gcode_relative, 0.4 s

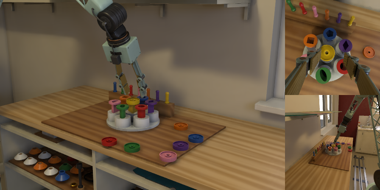R 509 -566 1046, 41 5 -91, 13 -99 0, 72. Base. Camera -573 -1493 1423, 75 61 -27, 63 -78 0

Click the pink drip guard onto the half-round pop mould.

G91 G1 X-44.1 Y-72.4 Z-6.1 A-0.2 B1.3 C-4.0 S72.0
